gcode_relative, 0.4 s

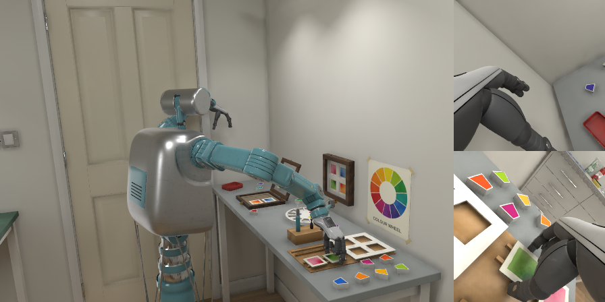R 303 -644 20, 0 -1 -100, -24 -97 0, 38, tips 15 11 124, 15 82 126, 6 44 71. L 550 380 373, 0 0 -100, -100 0 0, 96, tips 15 12 123, 21 -106 124, 4 -106 125. Base. Camera -629 -1401 622, 55 81 -18, 82 -57 -5

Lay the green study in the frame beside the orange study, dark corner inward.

T1 G91 G1 X1.1 Y1.1 Z8.0 A0.0 B0.0 C0.0 S22.9
T1 M100 (middle) 0.0 0.0 -1.0
